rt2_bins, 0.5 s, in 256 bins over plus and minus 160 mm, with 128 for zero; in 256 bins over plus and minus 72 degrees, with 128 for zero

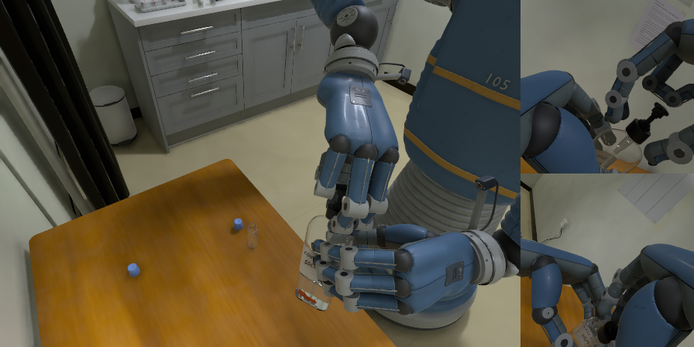R 727 65 275, 35 17 -92, 50 80 34, 46, tips 26 38 198, 42 111 200, 11 111 200, -19 65 107. L 751 84 210, 48 -81 -34, -86 -34 -39, 39, tips 26 -40 198, 37 -105 199, 7 -104 199, -22 -102 194. Camera 1026 271 679, -40 -61 -69, -84 55 0

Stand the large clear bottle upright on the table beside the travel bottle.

0 134 122 130 131 134 131 202 128 135 128 128 122 128 128 121 128 128 128 128 128 128 128 128 128 128 215 128 128 128 128 128 128 128 128 128 128 128 128
